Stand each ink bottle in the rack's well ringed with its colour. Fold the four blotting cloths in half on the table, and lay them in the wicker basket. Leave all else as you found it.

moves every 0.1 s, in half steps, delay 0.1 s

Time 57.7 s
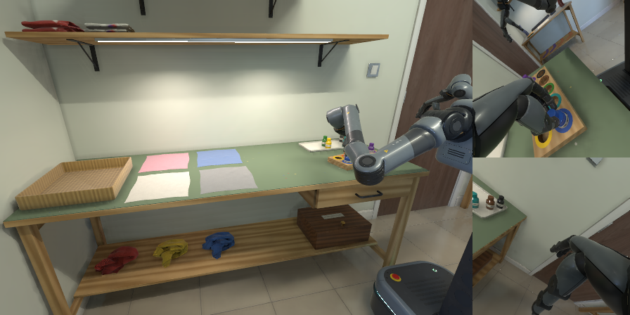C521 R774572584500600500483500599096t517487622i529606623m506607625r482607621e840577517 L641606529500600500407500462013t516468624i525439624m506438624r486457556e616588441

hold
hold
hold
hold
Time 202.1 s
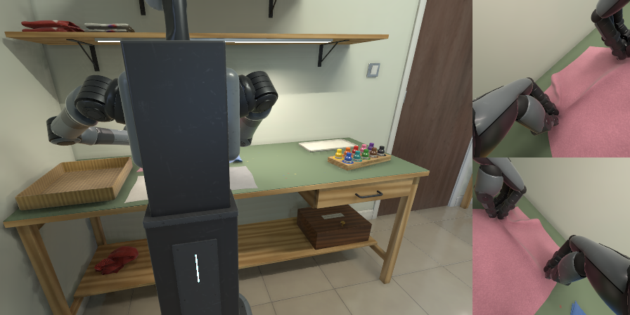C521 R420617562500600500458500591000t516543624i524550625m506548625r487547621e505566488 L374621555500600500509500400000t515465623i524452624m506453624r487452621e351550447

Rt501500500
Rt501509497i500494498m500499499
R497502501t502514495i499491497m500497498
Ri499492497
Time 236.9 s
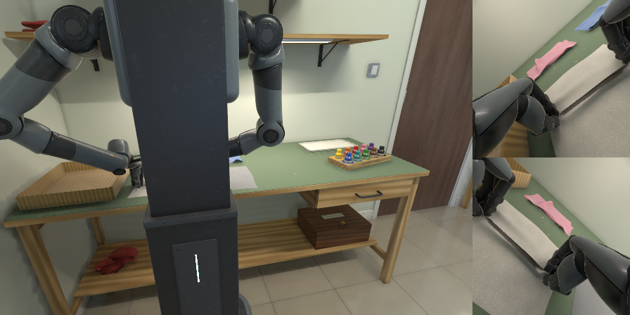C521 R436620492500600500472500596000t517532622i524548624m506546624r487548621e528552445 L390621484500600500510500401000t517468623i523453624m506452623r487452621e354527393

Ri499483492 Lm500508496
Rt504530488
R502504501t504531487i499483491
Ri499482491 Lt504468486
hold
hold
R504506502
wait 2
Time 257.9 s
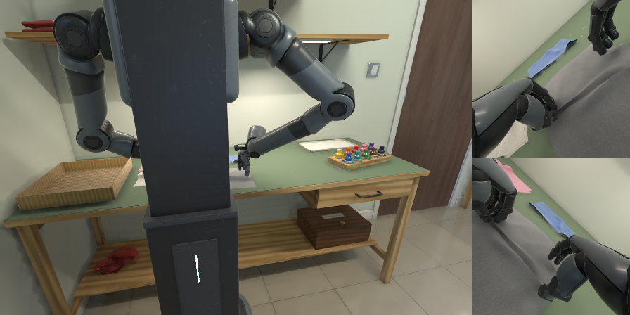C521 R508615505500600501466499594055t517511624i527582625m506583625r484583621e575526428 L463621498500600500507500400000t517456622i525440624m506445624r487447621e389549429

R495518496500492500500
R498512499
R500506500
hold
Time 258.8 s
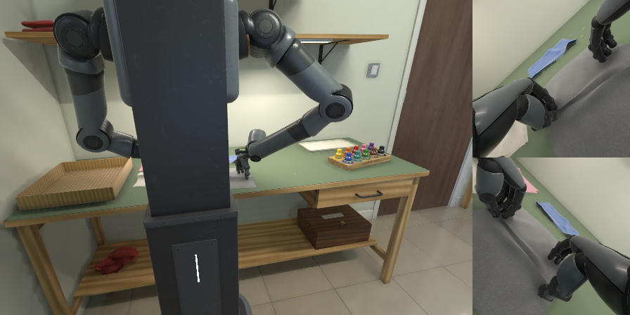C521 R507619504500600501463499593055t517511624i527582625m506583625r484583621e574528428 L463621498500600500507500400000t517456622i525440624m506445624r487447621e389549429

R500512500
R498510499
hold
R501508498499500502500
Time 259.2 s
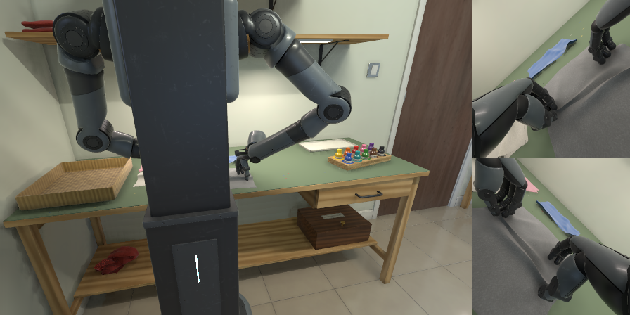C521 R507620505500600501463499593056t517510623i527582625m506582624r484583621e573529428 L463621498500600500507500400000t517456622i525440624m506445624r487447621e389549429

Ri500501500
R501506498
Ri500501500
hold
Rm500501501
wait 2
Rt500504500i500497500m500497500r500497500
Rt500505500i500495500m500495500r500495500
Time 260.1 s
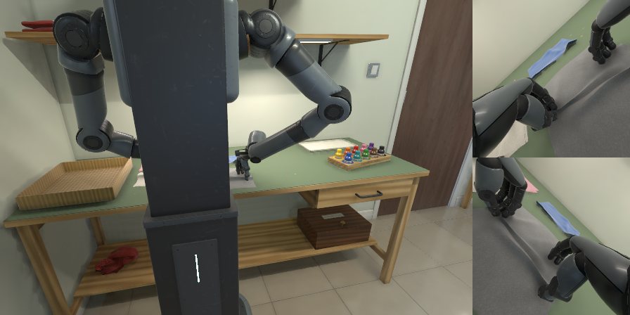C521 R507620505499600501463499593055t517510624i527582625m506582625r484582621e573529428 L463621498500600500507500400000t517456622i525440624m506445624r487447621e389549429

hold
Ri500495500m500495500r500495500
Rt501505500i500495500m500495500r500495500
Ri500495500m500495500r500495500
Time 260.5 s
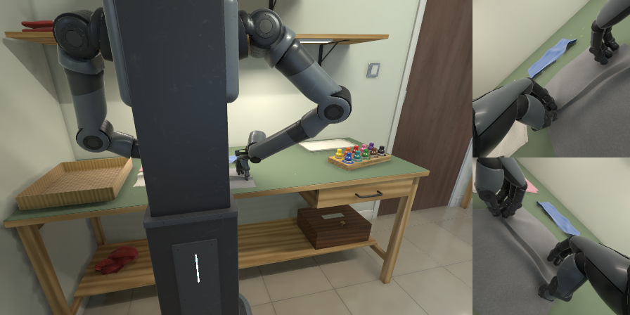C521 R507620505499600501463499593049t516512624i526576625m506578625r485576621e573529428 L463621498500600500507500400000t517456622i525440624m506445624r487447621e389549429

Rt501500500i500495500m500495500r500496500
Ri499495500m500495500r500496500
Ri499494500m500495500r500496500
R501508498i499494500m500495500r500496500
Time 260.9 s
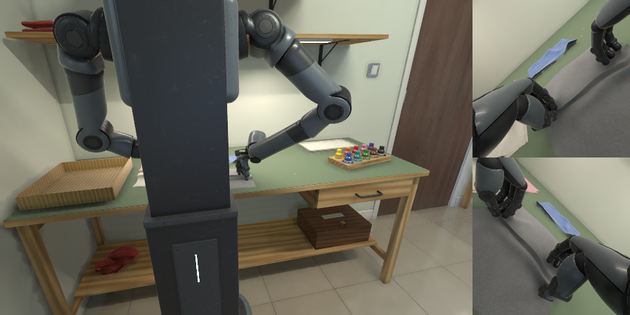C521 R507620505499600501463499593045t516511624i526573625m506572625r485570621e573529428 L463621498500600500507500400000t517456622i525440624m506445624r487447621e389549429

Ri499493499m500495500r500496500
Ri500498499m500495500r500496500
Rm500495500r500496500
Rm500495500r500496500
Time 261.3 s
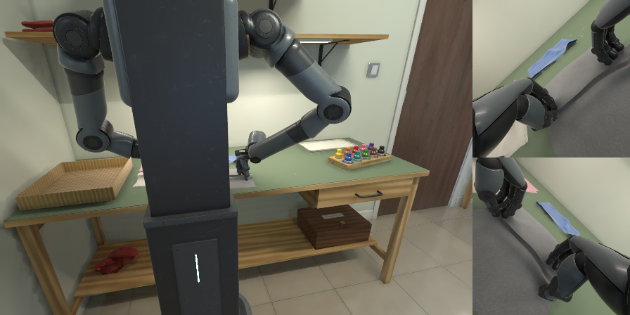C521 R507620505499600501463499593040t517511623i526569624m506567625r486565621e573529428 L463621498500600500507500400000t517456622i525440624m506445624r487447621e389549429

Rm500495500r500496500
Ri500501500m500495500r500496500
Rm500495500r500496500
Rm500495500r500496500
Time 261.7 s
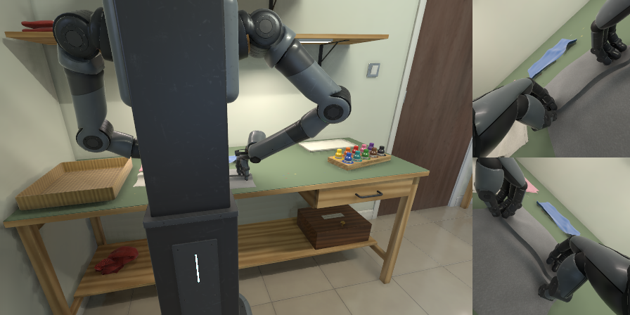C521 R507620505499600501463499593038t517511623i526571624m506562625r486560621e573529428 L463621498500600500507500400000t517456621i525440624m506445624r487447621e389549429

Rm500495500r500496500
Ri500501500m500495500r500496500
Rm500495500r500496500
Rm500495500r500495500
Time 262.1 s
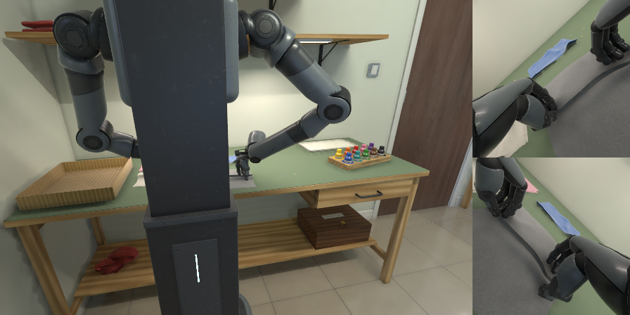C521 R507620505499600501463499593036t517511623i526571624m506556625r487555621e573529428 L463621498500600500507500400000t517456621i525440624m506445624r487447621e389549429

Rm500495500r500495500
Ri500501500m500495500r500495500
Rm500495500r500495500
Rt500506500m500499500r500501500
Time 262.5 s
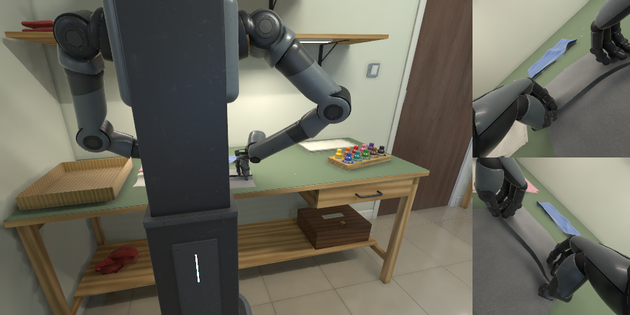C521 R507620505499600501463499593034t517511623i526572624m506551625r487549621e573529428 L463621498500600500507500400000t517456621i525440624m506445624r487447621e389549429

Rt501520498i499493499m500497498r499507500
Rt502532494i499486497m500494496
Rt504539489i499482495m500491495r500503500
Rt503529490i499485496m500491497r500498500
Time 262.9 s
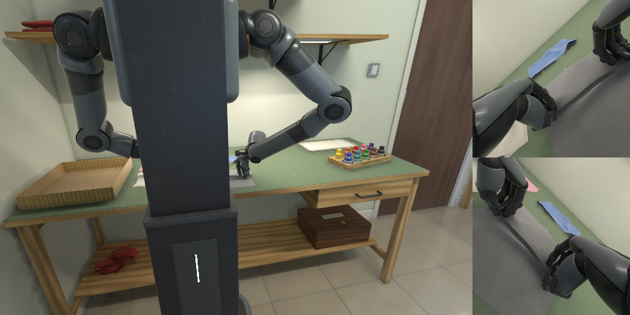C521 R507621504499600500463499593001t518536620i525559621m506547622r487555621e573529428 L463621498500600500507500400000t517456621i525441624m506445624r487447621e389549429

R501502503t502519493i499490497m500491497r500495500
R502504501
Rt502521492i499491497r500495500
Rt502521491i499491497
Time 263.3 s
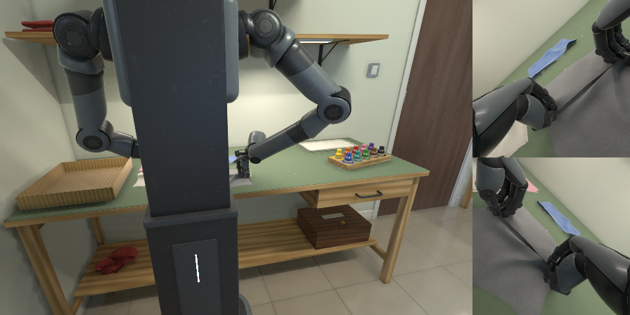C521 R507620504499600501463499593000t519537621i524555621m506546623r487549621e573529428 L463621498500600500507500400000t517456621i525441623m506445624r487447621e389549429

Rt501521491i499490497
Rt501522491
Ri499490496r500499500
Ri499489496
R502504501t502523490 L500500500
R502500501 L500494500
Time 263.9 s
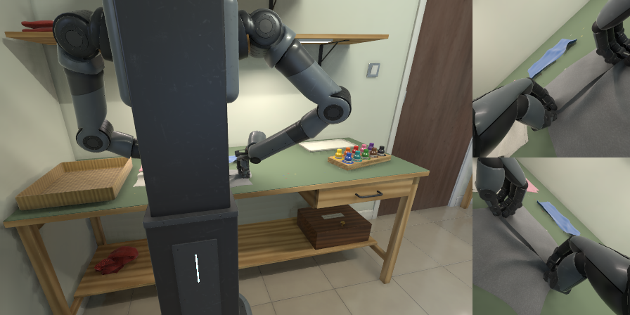C521 R507620504499600501463499593000t519537621i524554622m506546623r487547621e573529428 L463621498500600500507500400000t517456621i525441623m506445624r487447621e389549429

R502490501 L500484500
R500480500 L500472500
R499466497500502500500i499489495 L501460498
R501458498t502523490 L501450498
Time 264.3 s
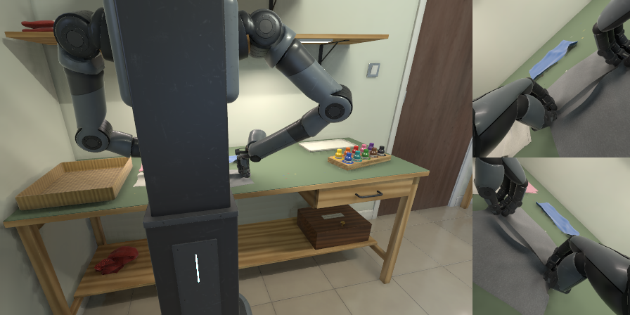C521 R507617505499600501463499593000t519538621i524553622m506547624r487547621e575527428 L463617498500600500507500400000t517455621i525441623m506445624r487447621e387549429

R499452497498502499500 L502446496
R500448496498502499500 L502444494e487494505
R501446492 L502442490
R502448490500502500500 L504442486500502500500
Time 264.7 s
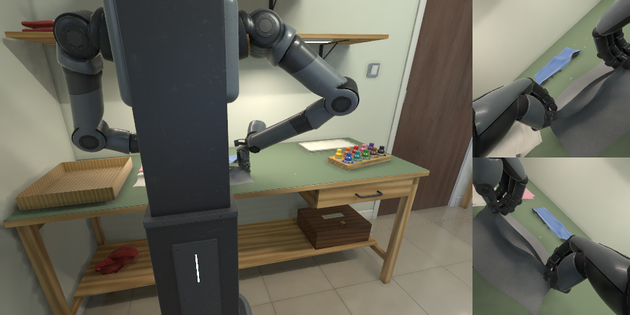C521 R507606504500600500465500594000t519538621i524553622m506548624r487547621e579520428 L463605497500600500507500400000t517455621i525441623m506445624r487447621e385548429

R502450486 L503446482
R503454484 L502448479
R503462484e517468501 L504456480
R502470486 L503466482
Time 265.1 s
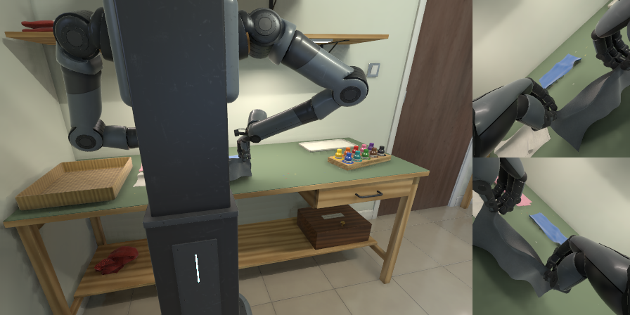C521 R508596500499600500465500594000t519538621i524553622m506548624r487547621e583513427 L464593493501600500507500400000t517455621i525441623m506445624r487447621e384548427

R502478490498500499500 L504476486
R502486494 L502486490
L502494494
L501498498
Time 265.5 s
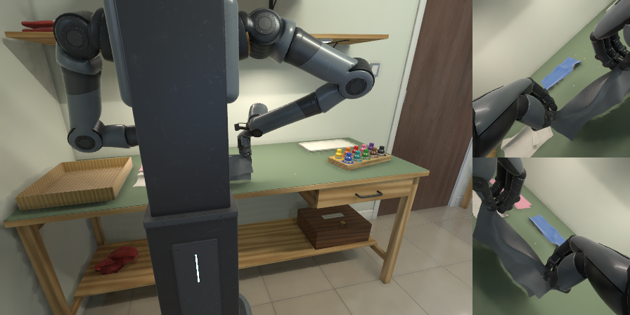C521 R508592498500600500465500594000t519538621i524553622m506548624r487547621e585510427 L464588490501600500507500400000t517455621i525441623m506445624r487447621e384548426

hold
hold
hold
hold
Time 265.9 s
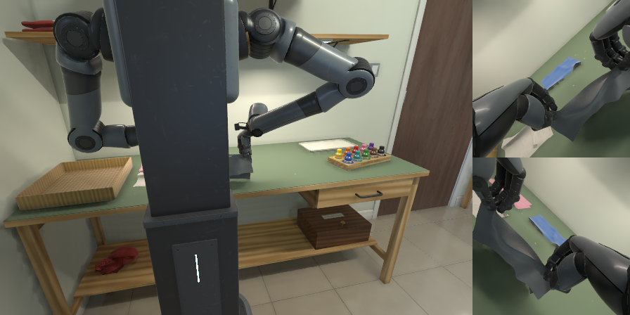C521 R508592498500600499465500594000t519538621i524553622m506548624r487547621e585510427 L464588490500600500507500400000t517455621i525441623m506445624r487447621e384548426

hold
hold
hold
hold
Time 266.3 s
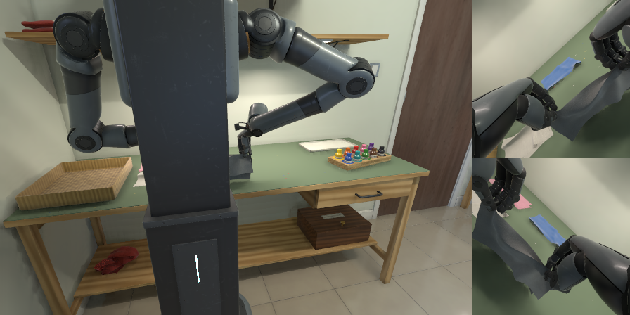C521 R508592498500600499465500594000t519538621i524553622m506548624r487547621e585510427 L464588490500600500507500400000t517455621i525441623m506445624r487447621e384548426

hold
hold
hold
hold
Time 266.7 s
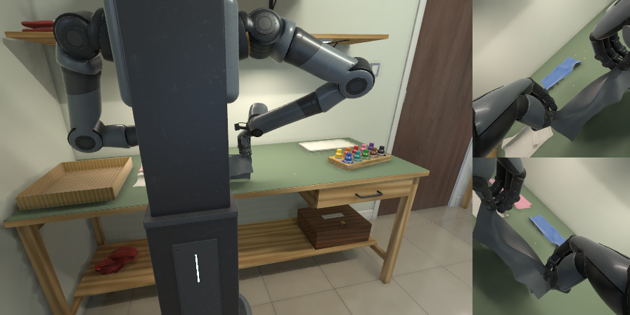C521 R508592498500600499465500594000t519538621i524553622m506548624r487547621e585510427 L464588490500600500507500400000t517455621i525441623m506445624r487447621e384548426

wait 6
R499502502 L499502502
R498504504 L498506504
R497508507501502498500 L499514508e499496508
R496512514 L496520514
R495514522498500499500 L495522522497500501500
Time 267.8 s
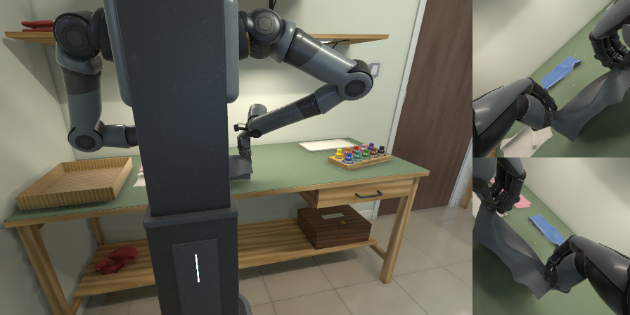C521 R507594500501600500466500594000t519538621i524553622m506548624r487547621e584513428 L464591492500600500507500400000t517455621i525441623m506445624r487447621e384548428

R495516528494500500500 L495522533496500500500
R494516534491500496500 L494520539492500499500
R494516539491500496500 L495520543490500498500
R494518539491500496500 L494518545489500500500
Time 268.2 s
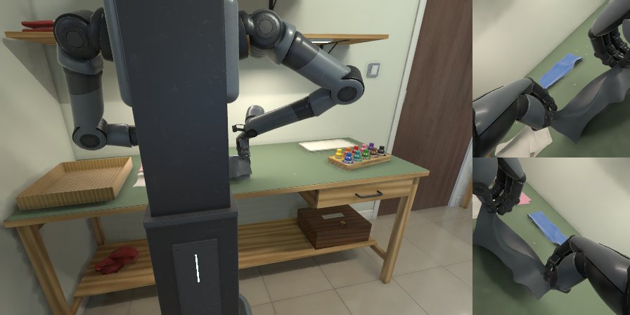C521 R506597507503600494466506594000t519538621i524553622m506548624r487547621e581517436 L463596499500600494507494400000t517455621i525441623m506445624r487447621e386547432

R494520539489500495500 L493520543489500500500
R493522536488500497500 L493522538489500500500
R493522536488500497500 L493524538487500499500e511490531
R494524534489500495500 L494528539488500497500e512490533
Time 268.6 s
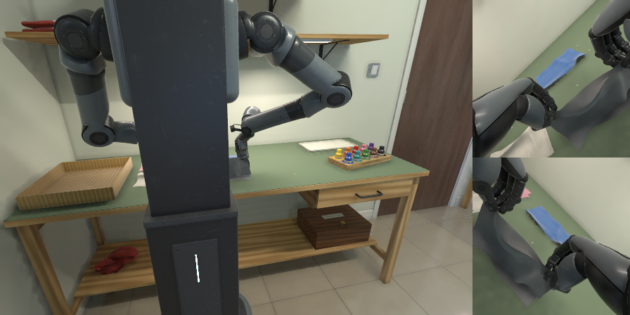C521 R505602515505599485467516593000t519538621i524553622m506548624r487547621e577520446 L461601508501599485507485401000t517455621i525441623m506445624r487447621e389546438

R494524534487500495500 L494528539488500497500
R493526532487500495500 L493530536487500499500
R495526533487500495500 L494532534487500499500
R494528530487500495500 L497534533487500499500m500511495
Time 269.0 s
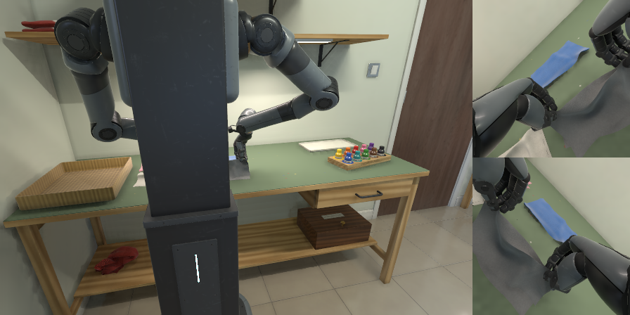C521 R504608521509597476467526591000t519538621i524553622m506548625r487547621e572524455 L460608516502597475507475403000t517455621i525441623m506445625r487447621e392544444

R494528530488500497500 L495534533487500499500
R495528526491500496500 L494532530487500499500
R497526523491500496500 L495532528489500500500
R497522518493500497500 L496526524492500499500
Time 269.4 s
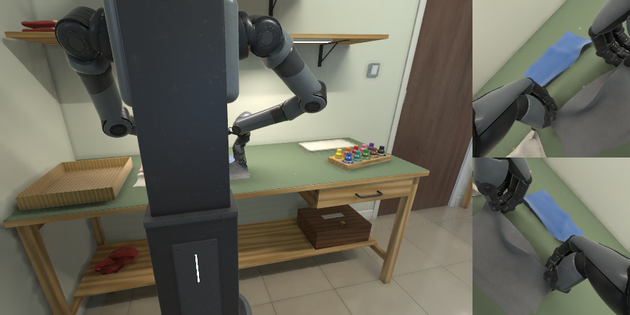C521 R503614527512594468468535588000t519538621i524553622m506548625r487547621e565527462 L459615522502594466507466406000t517455621i525441623m506445625r487447621e398542450

R498516514494500498500 L497520516
R498510510 L500514511498500499500
R500506504 L498510506
R499502502500500500500
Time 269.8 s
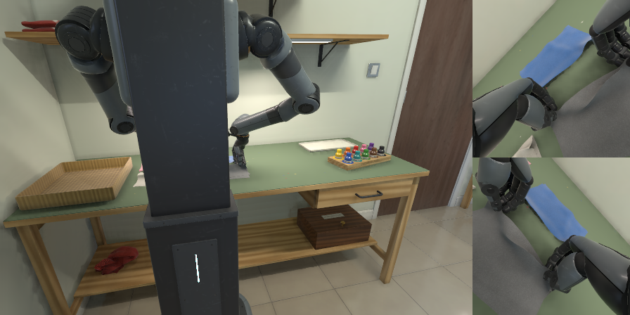C521 R503617529513593465469537587000t519538621i524553622m506548625r487547621e562528464 L458618525502593463507463407000t517455621i525441623m506445625r487447621e402541452

L500500500500500500500
R500500500
hold
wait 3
R501498498
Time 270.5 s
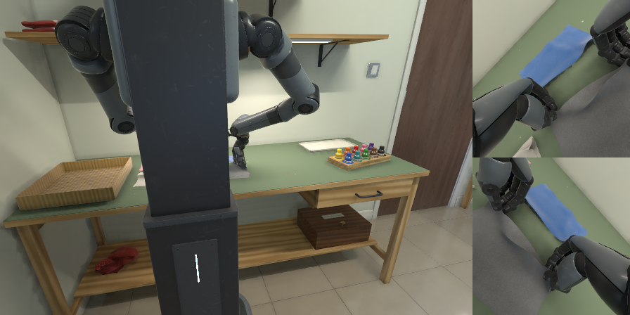C521 R503617529513593465469537587000t519538621i524553622m506548625r487547621e562529464 L458618525502593463507463407000t517455621i525441623m506445625r487447621e402541453

hold
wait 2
R499498502t501520492i499492497m500493496r500503500 L500498500t503480490i499511496m500508496r500498500
R499496502t499505498i500503500m500507499r499508500 L499496502t501497498i500501499m500497499r499491500
R499494502t498488502i501516502m500518501r498518501 L499494502t500518502i501489501m500487500r498483500
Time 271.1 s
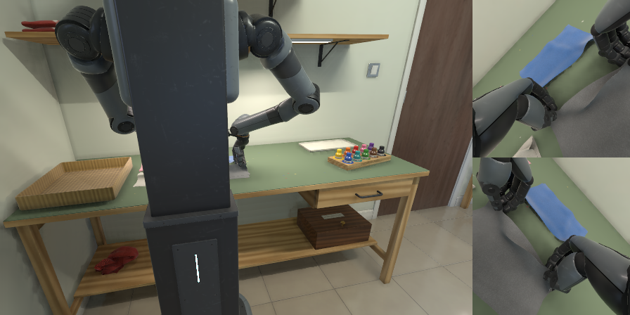C521 R503616529513593465469537587000t519538621i524554623m506548625r487549621e562528464 L458618525502593463507463407000t517455621i525441623m506445625r487446621e402541453

R500492500t498481502i502519502m500520500r498521500 L501492503t500525502i501486501m500484499r498482500
R500492500t499480503i501516502r499514500 L502490501t500524502i501487501m500485500
R499492502t500490501i501507500m500511500r499510499 L500490500t500512500m500492500
R498486504e506490507 L499486502t500504500i500498500r500498500
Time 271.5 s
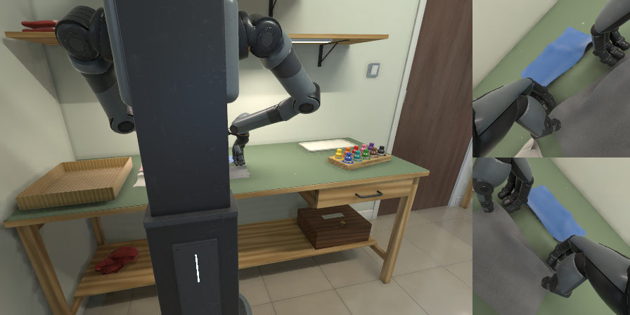C521 R503615529513593465469537587034t517521624i526573625m506569625r485570621e563528465 L458616525503593463507463407035t517479623i526427624m506427624r485427621e401540453

R498480504 L498480504
R500474504r500501500 L498474506
R500468506 L498470506
R500464506 L499464508
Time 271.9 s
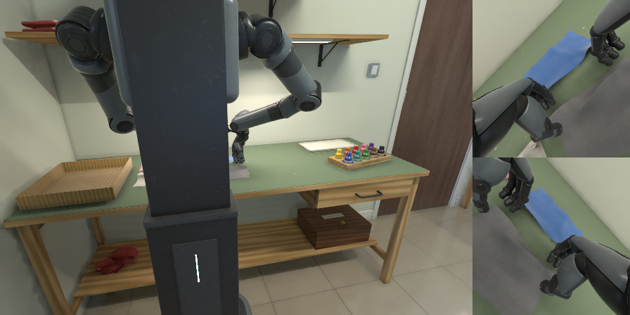C521 R502610531513593465469537587038t517519624i526574624m506574625r485574621e565525466 L458612526503593463507463407038t517481623i526426624m506426624r485426621e400540453

R500464506 L499462508
R498476506 L500476504
L500492500
hold
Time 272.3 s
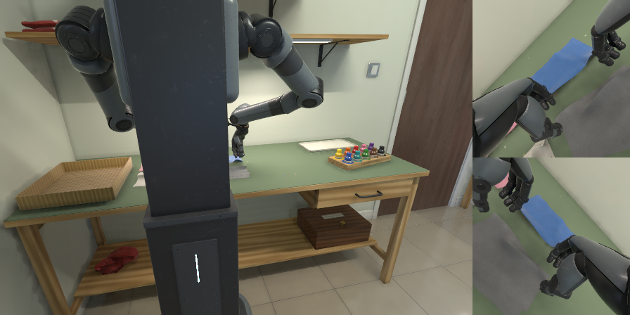C521 R502604532513593465469537587038t517519624i526574624m506574625r485574621e566523467 L458606527503593463507463407038t517481623i526426624m506426624r485426621e399539454

hold
R501500498502500501500t500503500i500498500m500497500r500498500 L500502500502500501500t500497500i500502500m500502500r500503500e495496502
R501502498504500502500t500505500i500496500m500494500r500496500 L500504500504500500500t500495500i500504500m500504500r500505500
R502506501507498503500t500505500i500496500r500496500 L498506499508498501500m500504500r500505500
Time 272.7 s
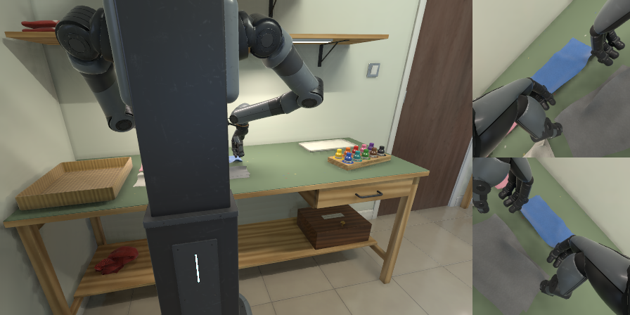C521 R502604532513593466469536588035t517521624i526573624m506573625r485573621e566523466 L458606527502593464507464407036t517479623i526427624m506427624r485428621e398539454

R502508501511498505500i500496500r500496500 L499508497512498503500t500496500i500504500m500504500
R503512499517498507500t500507499i500497500m500498499 L500512496516496503500t500494499m500501500
R503516497520498509500t500501500i500499500m500499500 L500516496522496500500t500500501i500501500m500501500
R503520497525496508500t500506498i500497499m500498499 L500520496525496502500t500495499i500503499m500502499
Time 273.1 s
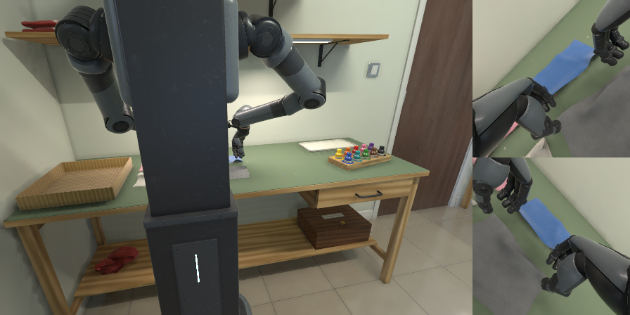C521 R503607532509596475466526590024t517527623i525568624m506568624r485568621e568525461 L458608527502596474509474404025t517473623i525431624m506431624r486432621e396541450

R503522499527496509500t500498500i500499500m500501500 L499524497527494503500t501485496i499509498m500506499
R503526499524496510500m500501500 L500528496527494503500t500501500i500500501m500500501
R504528500522496509500i500501501 L499528497523496501500i500497501
R503530499518498508500 L499530497519498501500
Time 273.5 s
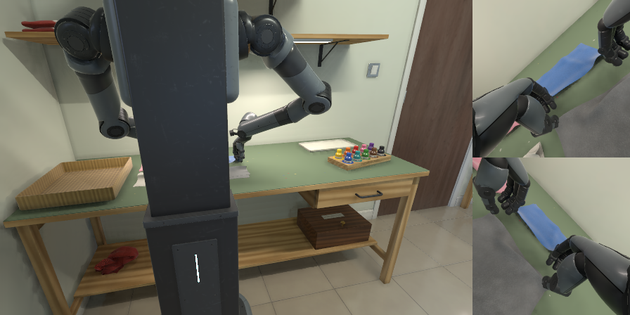C521 R503612533503600493462508592025t517527623i525568624m506568624r486568621e569529452 L458614527500600493513493401017t517468622i525435624m506433624r486432621e396544445

R503530499513498505500 L499530497514498502500m500499500
R501524498507500503500 L501524498
R501516498 L500516500
R500508500 L500508500
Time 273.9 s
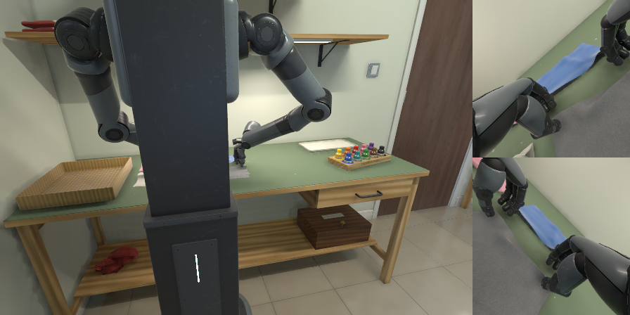C521 R503617533499600501461499592026t517526623i525568625m506568624r486568621e566533448 L458619527499600501514501401026t517474623i525432624m506432625r486432621e397545443

hold
hold
R498500499
L500500500
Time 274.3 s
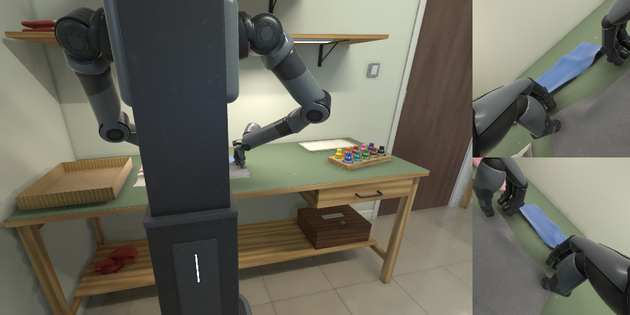C521 R503618533499600501461499592026t517526623i525568625m506568624r486568621e566533448 L458620527500600501513501401026t517474623i525432624m506432625r486432621e397545443

R500504500 L500504500
R500508500 L500510500
R499510502 L500510500
R500510500 L500508500
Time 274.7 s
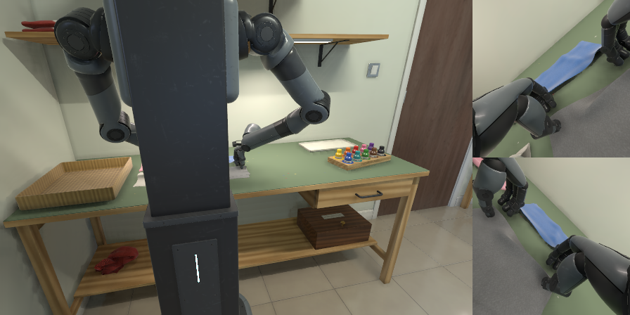C521 R503619533499600501461499592026t517526623i525568625m506568624r486568621e565534448 L458621527500600501513501401026t517474623i525432624m506432625r486432621e398546443

R500508500 L500508500
R500508500 L498506499
Rt500499501 Lt501501501
Rt500499501 L497504501
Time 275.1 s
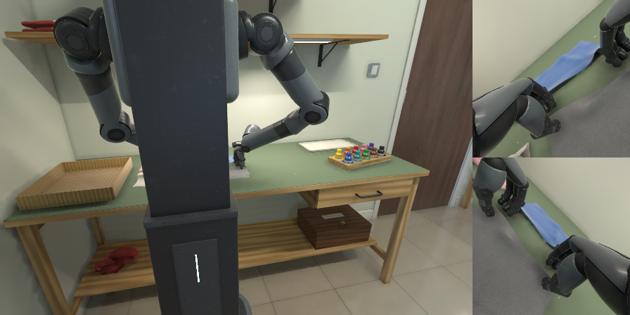C521 R503620533499600501461499592026t516526623i525568625m506568624r486568621e565534448 L458621527500600501513501401025t516473623i525432624m506432625r486432621e398545443

R503506499 Lt501502501
R503506499
L500506500
Lt501502500
Rt501498500
hold
R503504499 Lt501503501
R501494498
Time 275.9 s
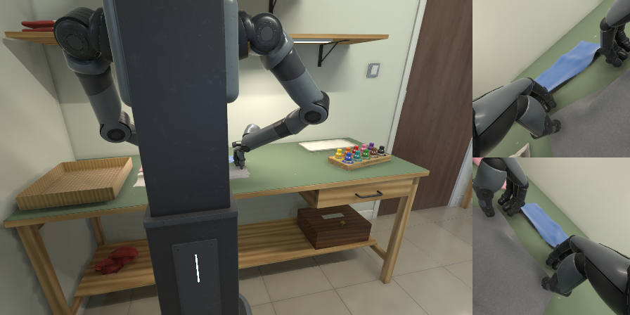C521 R503620533500600501461499592026t517526623i525568625m506568624r486568621e565534448 L458621527500600501513501401026t516474623i525432624m506432625r486432621e398546443

R500484500
R499474508
R495474513t499501500
R491482520
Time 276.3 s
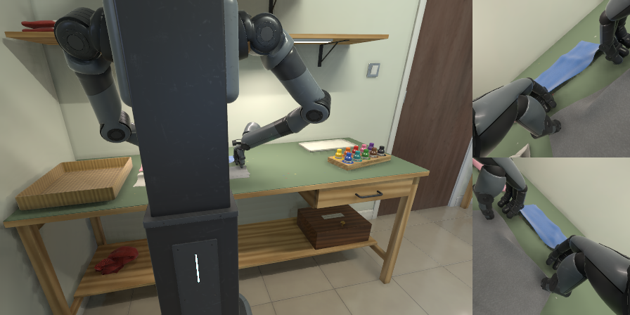C521 R503616534499600501461499592027t517525624i525568625m506568624r486568621e567532449 L458621527500600501513501401026t516474624i525432624m506432625r486432621e398545443

R492492525
R491504522
R492514518 Lt502502500
R496520509
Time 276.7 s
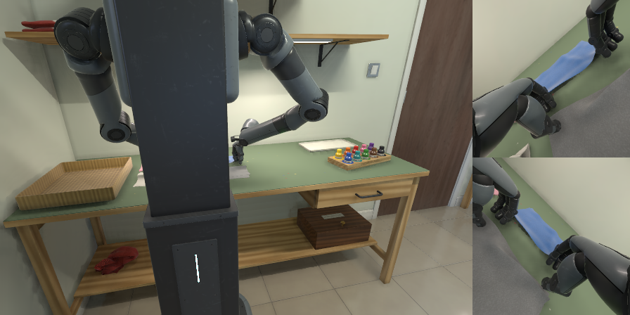C521 R501615538500600501461499592026t516526624i525568625m506568624r486568621e564533452 L458621527500600501513501401026t516475624i525432624m506432625r486432621e398545443

R500520500
R505514489 Lt502502500
R507508483
R507504483
